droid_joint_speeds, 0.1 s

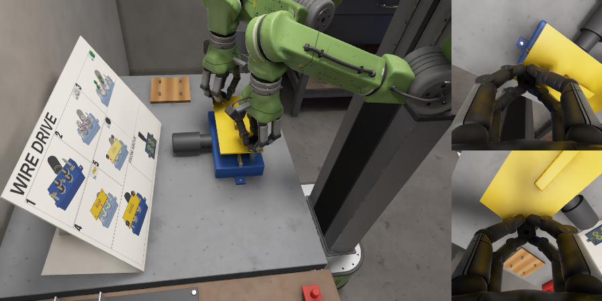R joints -30 -19 55 80 112 157 98, 396 -17 109, 0 -1 -100, 72 69 -1, 2, tips 19 -9 145, 18 9 145, -18 8 146, -18 -6 145. L joints -10 -57 80 85 127 138 -103, 336 153 109, 0 0 -100, 48 -88 0, 0, tips 19 7 144, 18 -9 145, -18 -7 144, -18 9 146. Torso joints 808. Base. Camera 498 650 635, -13 -66 -74, -99 13 6

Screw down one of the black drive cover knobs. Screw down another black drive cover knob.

[-0.05, 0.22, -0.35, 0.22, -0.44, 0.39, 1.89, 1.00, -0.006, -0.013, 0.000, 0.000, 0.011, -0.001, 0.000, 0.016, 0.000, 0.000, -0.010, 0.009, 0.02, -0.19, 0.31, -0.26, 0.21, -0.26, -2.00, 1.00, 0.001, -0.012, -0.010, 0.000, 0.009, -0.009, 0.000, 0.017, -0.010, 0.000, -0.010, -0.007, -0.001, 0.000, 0.000, 0.00]
